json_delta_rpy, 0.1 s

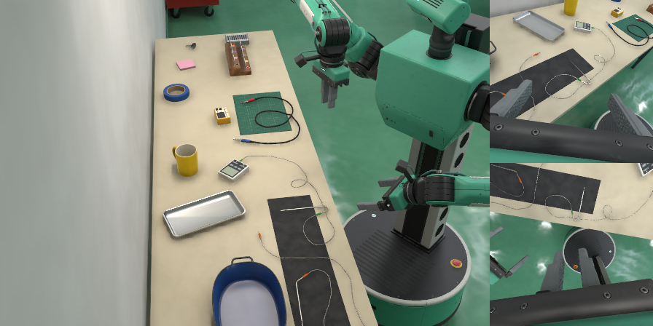R 523 -77 1247, 1 1 -100, -31 -95 -1, 22. L 554 125 1037, 9 -84 -54, -99 -11 1, 110. Camera 1602 709 2098, -53 -56 -63, -71 70 -3

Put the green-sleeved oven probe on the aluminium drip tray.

{"right": {"position": {"x": 0.1, "y": 0.6, "z": -24.0}}, "left": {"position": {"x": 0.0, "y": -0.1, "z": 0.0}}}
